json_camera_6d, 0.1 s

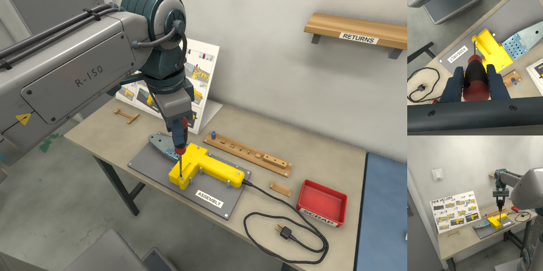R -61 -7 462, 3 68 73, -44 -65 62, 32. Camera 567, -3 -67 -74
{"arm": {"position": [-0.061, -0.007, 0.462], "rotation": [-0.897, 0.342, -0.281, -0.442, -0.651, 0.617], "gripper": 0.032}}

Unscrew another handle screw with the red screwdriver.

{"arm": {"position": [-0.060, -0.004, 0.461], "rotation": [-0.995, -0.058, 0.085, 0.100, -0.736, 0.670], "gripper": 0.023}}
